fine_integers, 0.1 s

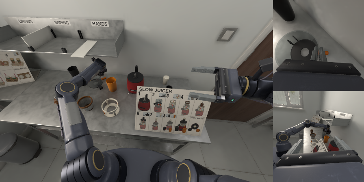R 341 -175 1198, 26 95 -16, 95 -23 19, 110. L 739 427 858, 44 40 -80, 67 -74 0, 6. Base. Head 6 48. Camera 51 8 1448, 66 7 -75, 10 -99 0
34140,-17534,119771,-14561,-13527,-14342,11000,73939,42746,85800,-25955,-10097,-8646,580,0,0,0,1047,8448

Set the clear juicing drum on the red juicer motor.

34140,-17546,119771,-14568,-13520,-14331,11000,73829,42845,86147,-25984,-10047,-8713,0,11,-2,-2,1047,8448
